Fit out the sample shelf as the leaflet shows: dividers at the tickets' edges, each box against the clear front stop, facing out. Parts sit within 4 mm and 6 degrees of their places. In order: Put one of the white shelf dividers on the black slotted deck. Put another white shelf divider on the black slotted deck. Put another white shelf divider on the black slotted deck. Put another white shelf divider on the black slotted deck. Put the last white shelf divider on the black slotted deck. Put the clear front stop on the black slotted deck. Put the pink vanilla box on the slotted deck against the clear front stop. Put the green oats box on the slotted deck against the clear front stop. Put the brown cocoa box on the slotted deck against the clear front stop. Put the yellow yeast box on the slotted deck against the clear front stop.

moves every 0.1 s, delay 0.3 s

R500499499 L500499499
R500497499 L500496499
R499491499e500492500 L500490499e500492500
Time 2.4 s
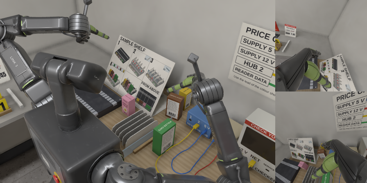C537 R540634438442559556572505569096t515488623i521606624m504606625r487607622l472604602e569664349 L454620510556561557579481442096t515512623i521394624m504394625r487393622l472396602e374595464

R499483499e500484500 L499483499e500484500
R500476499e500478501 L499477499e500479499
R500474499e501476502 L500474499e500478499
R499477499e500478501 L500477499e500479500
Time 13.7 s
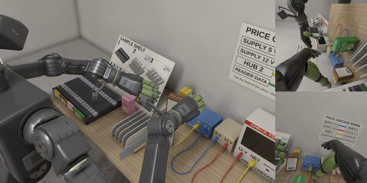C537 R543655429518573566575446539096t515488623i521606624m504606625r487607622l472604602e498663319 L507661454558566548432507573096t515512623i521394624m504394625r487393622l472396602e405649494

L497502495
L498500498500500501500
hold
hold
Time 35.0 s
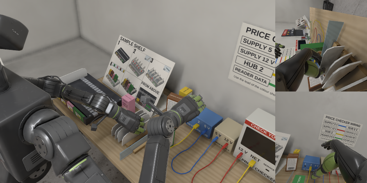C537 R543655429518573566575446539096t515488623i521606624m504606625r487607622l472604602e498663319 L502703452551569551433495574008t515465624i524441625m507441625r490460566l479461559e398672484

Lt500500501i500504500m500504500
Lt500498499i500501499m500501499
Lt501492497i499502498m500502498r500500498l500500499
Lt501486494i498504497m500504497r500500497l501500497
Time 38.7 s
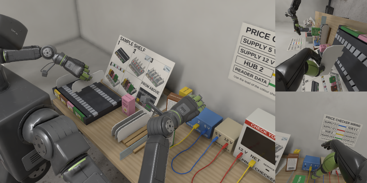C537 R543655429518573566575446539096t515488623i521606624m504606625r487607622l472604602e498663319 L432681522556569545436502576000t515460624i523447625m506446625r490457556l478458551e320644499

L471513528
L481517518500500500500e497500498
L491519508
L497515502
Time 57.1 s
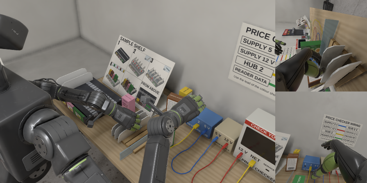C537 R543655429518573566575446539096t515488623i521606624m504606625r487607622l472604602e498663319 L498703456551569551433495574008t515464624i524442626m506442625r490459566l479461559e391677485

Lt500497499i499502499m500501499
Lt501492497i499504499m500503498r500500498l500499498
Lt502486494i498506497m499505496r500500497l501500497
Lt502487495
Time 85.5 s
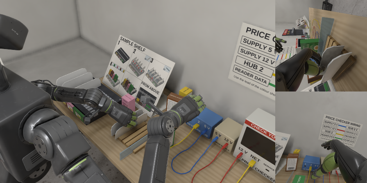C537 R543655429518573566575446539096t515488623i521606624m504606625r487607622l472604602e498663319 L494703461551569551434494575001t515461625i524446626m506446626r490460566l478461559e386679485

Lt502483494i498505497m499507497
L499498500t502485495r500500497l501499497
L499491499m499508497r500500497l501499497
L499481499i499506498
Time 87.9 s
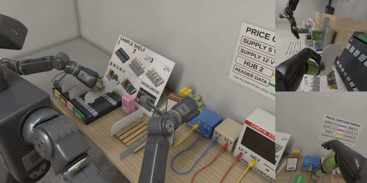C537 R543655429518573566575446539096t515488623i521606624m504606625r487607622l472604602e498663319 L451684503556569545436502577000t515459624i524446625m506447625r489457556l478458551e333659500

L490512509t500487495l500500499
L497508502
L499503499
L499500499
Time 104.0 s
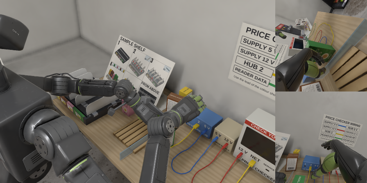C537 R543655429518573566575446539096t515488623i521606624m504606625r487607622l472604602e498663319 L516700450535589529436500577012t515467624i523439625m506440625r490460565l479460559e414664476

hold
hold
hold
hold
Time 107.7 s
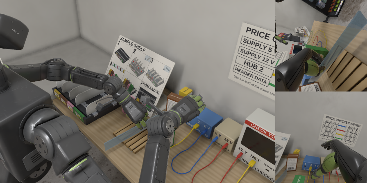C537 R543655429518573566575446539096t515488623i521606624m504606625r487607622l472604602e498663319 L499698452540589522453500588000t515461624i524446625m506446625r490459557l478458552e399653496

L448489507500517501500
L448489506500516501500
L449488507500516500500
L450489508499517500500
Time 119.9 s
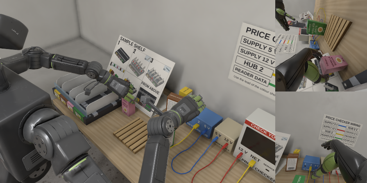C537 R543655429518573566575446539096t515488623i521606624m504606625r487607622l472604602e498663319 L489696496547577544431500572065t515492625i524412626m506413626r490460566l478461559e377648507

Lt500504500m500499500
Lt500502500i500504500m500505500
Lt500501500i500504500m500505500
Lt500501500
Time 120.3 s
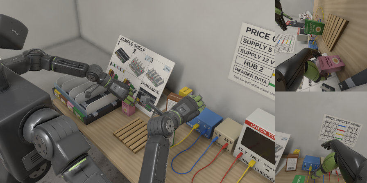C537 R543655429518573566575446539096t515488623i521606624m504606625r487607622l472604602e498663319 L489699496547577544431500572058t515488625i524415626m506416625r490460566l479461559e377649506

Li500505500m500505500
Lt500501500i500505500m500505500
Li500505500m500505500
Li500506500m500505500
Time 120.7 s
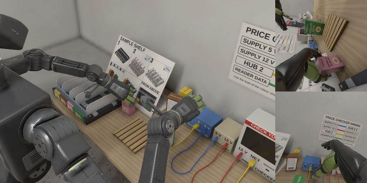C537 R543655429518573566575446539096t515488623i521606624m504606625r487607622l472604602e498663319 L489699496547577544431500572055t515490625i524420626m506421625r490460566l479461559e377649506

Li500506500m500502500
Li500506500m500499500
Lt500494500i500502499m500502499r500500499
Lt501485499i499504498m500506498r500500497l500500498
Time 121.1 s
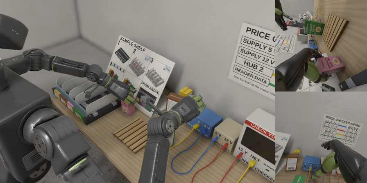C537 R543655429518573566575446539096t515488623i521606624m504606625r487607622l472604602e498663319 L489699496547577544431500572050t515491624i524426626m506426626r490460566l479461559e377649506

Lt501478498i499507498m500509498
Li499509498r500500497l500500497
L499498499t501480497i499511498m500510497r500500497
L499492499l501500498
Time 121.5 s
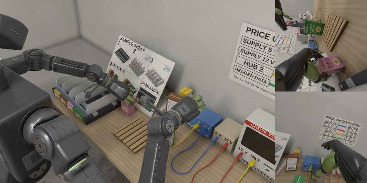C537 R543655429518573566575446539096t515488623i521606624m504606625r487607622l472604602e498663319 L489699496547577544431500572047t515489624i524427625m506427625r490460564l479461558e377649506

L499484500r500500497l501499498
L498470500r500500497l500499498
L498459500
L497453500r499500497l500500498e499474506
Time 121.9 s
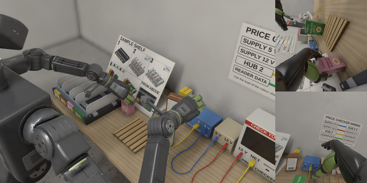C537 R543655429518573566575446539096t515488623i521606624m504606625r487607622l472604602e498663319 L489696496547577544431500572046t515488624i524427625m507427625r491460561l479460555e377648507

L493455500e496474506
L482463502t502480497r500499498l500499498e486481506
L470475504e474488506
L459486506500501500500e461490506
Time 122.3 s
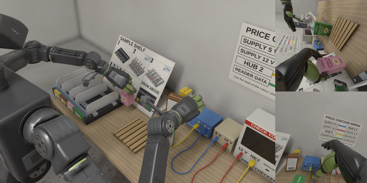C537 R543655429518573566575446539096t515488623i521606624m504606625r487607622l472604602e498663319 L487677496547576544431500572046t515488624i524427625m507427625r490460558l479460553e376638509

L451493507r499499499l500499499e455496503
L448496508500501500500e449496500
L450496507e452497496
L450497507500501501500r500498499e449495493
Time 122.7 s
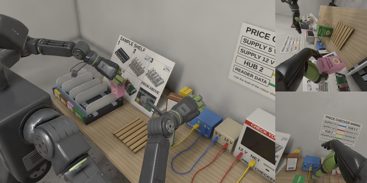C537 R543655429518573566575446539096t515488623i521606624m504606625r487607622l472604602e498663319 L471670498547576544431500573046t516488624i524427625m507427625r490459557l478458552e359634512

L450497507e451496489
L449497507e451495485
L449496507500501500500
L451497507
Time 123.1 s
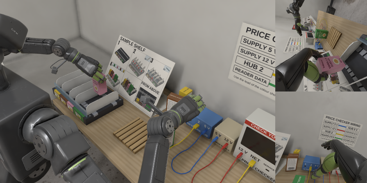C537 R543656429518573566575446539096t515488623i521606624m504606625r487607622l472604602e498663319 L449669502548576544432500574046t516488624i524427625m507427625r490457556l478458551e337632509

L454498507500501501500
L465503505
L477507503
L488508502
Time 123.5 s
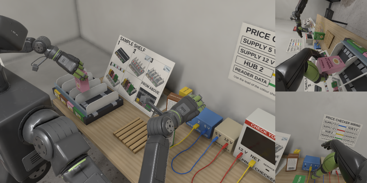C537 R543655429518573566575446539096t515488623i521606624m504606625r487607622l472604602e499663319 L428668505548576543433499575046t516488624i524427625m507427625r490457555l478458551e315630499

L496506501
L499503500
hold
hold
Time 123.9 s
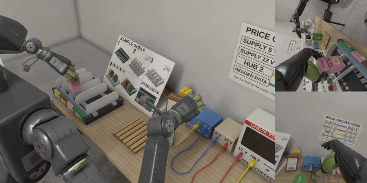C537 R543655429518573566575446539096t515488623i521606624m504606625r487607622l472604602e499663319 L421671506548577543434499575046t516488624i524427625m507427625r490457555l478458551e310630495

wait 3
L500499499
hold
L500499499
hold
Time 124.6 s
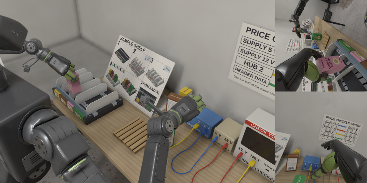C537 R543655429518573566575446539096t515488623i521606624m504606625r487607622l472604602e499663319 L421671506547577543434499575046t516488624i524427625m507427625r490457555l478458551e310630495

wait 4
L499500499
L499502500
L500504500501501500500t500480497
L500505500
L499506500
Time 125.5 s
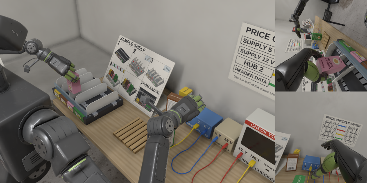C537 R543655429518573566575446539096t515488623i521606624m504606625r487607622l472604602e499663319 L421672506547577543434499575046t516488624i524427625m507427625r490457555l478458551e310630495

L499507500501500500500
L499505499
L499503499
L499501499
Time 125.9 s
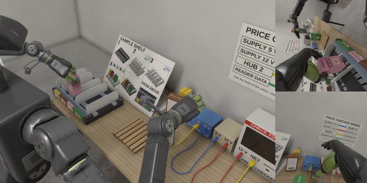C537 R543655429518573566575446539096t515488623i521606624m504606625r487607622l472604602e499663319 L422675507548576544434498575046t515488624i524427625m507427625r490457555l478458551e310631495

hold
hold
hold
hold
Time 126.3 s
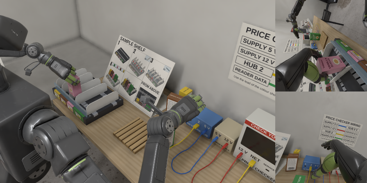C537 R543655429518573566575446539096t515488623i521606624m504606625r487607622l472604602e499663319 L422676506548576544434498575046t515488624i524427625m507427625r490457555l478458551e311631495

hold
L500503499
L499508499
L499515500
L499520500499499500500
L499520499
L499517499
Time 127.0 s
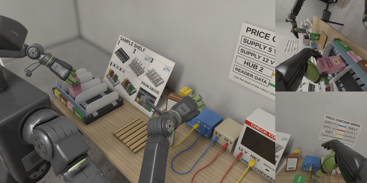C537 R543655429518573566575446539096t515488623i521606624m504606625r487607622l472604602e499663319 L422679506548576544434498575046t515488624i524427625m507427625r490457555l478458551e311632496

L499512499
L499507499
L499504500
L499503500
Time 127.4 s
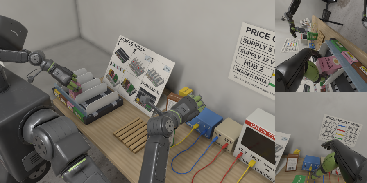C537 R543655429518573566575446539096t515488623i521606624m504606625r487607622l472604602e499663319 L422688506547577543434499575046t515488624i524427625m507427625r490457555l478458551e312634496

hold
Lt502480498m499510498
hold
hold
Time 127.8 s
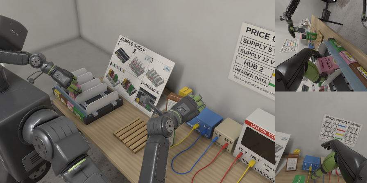C537 R543655429518573566575446539096t515488623i521606624m504606625r487607622l472604602e499663319 L422689506548576544434499575046t514488624i524427625m506427625r490457555l478458551e312634496

hold
Ri501500500r500492501l500499501
Ri502500500m501500500r500462496l502480507
Rm502500500r502437471l505448499
Ri502500500r502445450l507437472 Lt503479497
Rr502472451l505457452
Rr501495472
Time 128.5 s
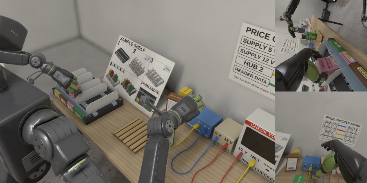C537 R543655429518573566575446539096t515488623i522605624m504606625r487583621l473593607e499663319 L422689506548576544434499575046t514489624i524428625m506428625r490457555l478458551e312634496

Rl500500481
Rr500501497
R500499500501500501500t500511501i500485501m500488500r500500498l501500498 Lt502490499i500505499m500505499
R500499500503500503500t500512501 L500501500500499500500t499500500i500501500m500501500
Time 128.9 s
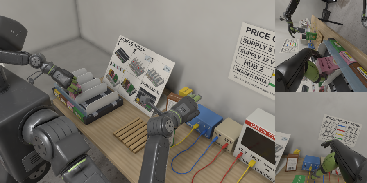C537 R543655429518573566575446539096t515488623i524605624m506606625r490540569l478539563e499663319 L422689506548576544434498575046t514489624i524427625m506427625r490457555l478458551e312634496

R501499500506499505500t500513501i500487500m500488500 L500500500t500502500i500498500m500498500
R502500501510499508500t500511500i500497500m500489500 L499499500t500504500i500496500m500496500
R503500501513498511500t500506500i500496500m500495500 L499497500t501508500i500486500m500485500r500501502l500501501
R503500501514498512500t500505500m500495500 L499494500t501509500i500485500m500484500r500504503l501502505
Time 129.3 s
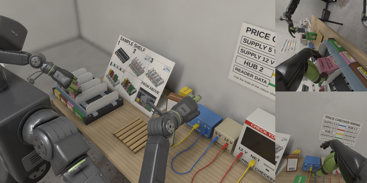C537 R543655429516571568576447537080t515498624i524591626m506596625r490540566l479539560e498665319 L422689506548576544433498574049t514491624i524427625m506427625r490457555l478458551e312634496

R503500501514498512500t500504500l500500499 L499487499t501503500i500489500m500489500r500501505l500502503
R502500501514498513500t500514500i499493500m500493499r500500497l500500498 L499480499t500498500i500496500r500501504l501502505e498492499
R502500500514498513500t500505500i500497500m500498500r500500499l500500499 L497474504500502500500r500500507l500501504e499490499
R502501501513497513500t500498500i500501500m501500500r500500501 L494469511500505500500r500501505l501501504
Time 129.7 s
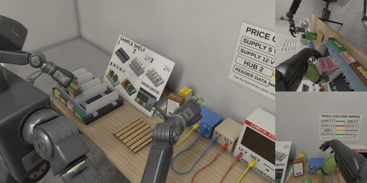C537 R544655431503558581584454530066t515506624i524587625m506588625r490540566l479539560e494669319 L422688507547576544433498574071t515498624i524413625m506412625r490459558l478459553e311634496

R502501502512497514500t500493500l500500501 L490466519500509500500r500500504
R502499502511497515500r500500501 L487464527500513499500l500500502
R502500502511497515500m500501500 L485462532500515498500r500500501l500500501
R502501502511496515500 L485462533500515498500
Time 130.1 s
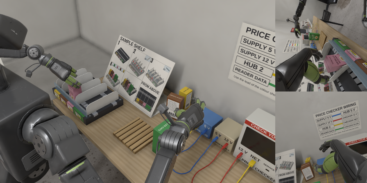C537 R545655432490540591591466525059t515511625i524585625m506585625r490540566l479539559e492670319 L420676510549576542437498578069t515495624i524411625m506411625r490460565l479461558e310630495

R502500502511496515500 L486464531500515499500
R502501502510497515500 L486466530500514499500
R502500502509497516500 L488472525500511499500
R501500503509497517500 L491481517500508500500
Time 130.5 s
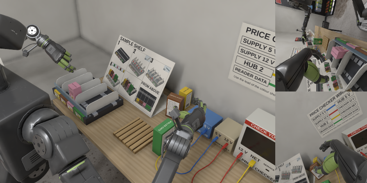C537 R546655433478520595595484525063t515508625i524586625m507586625r490540566l478539560e494667318 L414659523559575529456500590069t515495624i524411625m506411625r490460566l478461560e313629498

R500499503508497517500 L495490509500504501500
R500500502508497517500
R500500502507498517500
R500500502507498517500 L500500499501500500500
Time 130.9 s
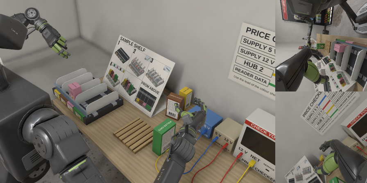C537 R547655435471500596596505529063t515508625i524586625m507586625r490540566l478539560e494671321 L410649532564574519471501596069t515495624i524411625m506411625r490460566l478461560e319628502

R499500502506498517500
R498501503505499518500 L499499499
R498500503504500519500 L499499499
R498500502504501518500
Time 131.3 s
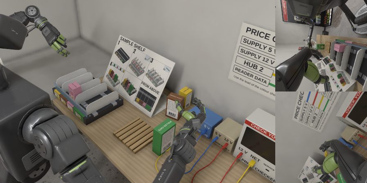C537 R547654436471481594591526534063t515508625i524586625m507586625r490540566l478539560e493674324 L410649533564574519471500596069t515495624i524411625m506411625r490460566l478461560e320628502

R497499502504501518500
R497500502503502519500
R496500502503503518500
R495499502503503518500
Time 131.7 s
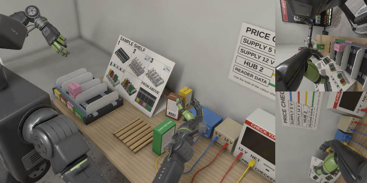C537 R547654437478468592580548536063t515508625i524586625m507586625r490540566l478539560e497666320 L410649533564574519471500596069t515495624i524411625m506411625r490460566l478461560e319628502

R495499502503504519500
R495500502502505519500
R495500502502505518500
R494499501502506517500
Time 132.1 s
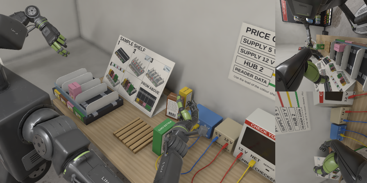C537 R546654439493459591566567535063t515508625i524586625m507586625r490540566l478539560e507641318 L410649533564574519471500596069t515495624i524411625m506411625r490460566l478461560e319628502

R493499501502506517500
R493500501503506518500
R493500501503507518500
R494500501503507517500
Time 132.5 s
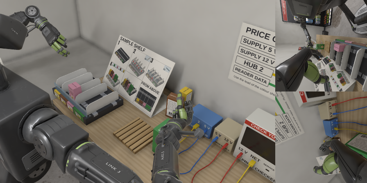C537 R544654440513457589548581532063t515508625i524586625m507586625r490540566l478539560e510633320 L410649533564574519471500596069t515495624i524411625m506411625r490460566l478461560e319628502

R493500501503507517500
R493500501503507517500
R493500501504507517500
R493501500504507517500
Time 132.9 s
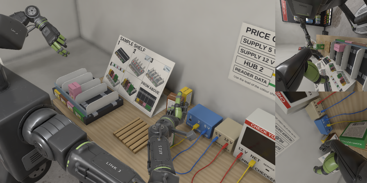C537 R543655440534459585528590532063t515508625i524586625m507586625r490540566l478539560e511635321 L410649533564574519471500596069t515495624i524411625m506411625r490460566l478461560e319628502

R493501500504507518500
R493501500504507517500
R493501500504507517500
R494501500505506517500
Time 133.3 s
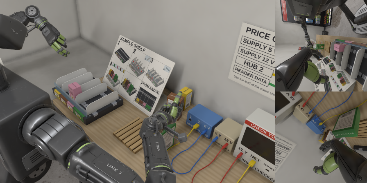C537 R541656440553466578508593535063t515508625i524586625m507586625r490540566l478539560e511639323 L410649533564574519471500596069t515495624i524411625m506411625r490460566l478461560e319628502

R494501500505506517500
R494501499505506517500
R493501499505506518500e500510505
R493502499505505518500e499511504
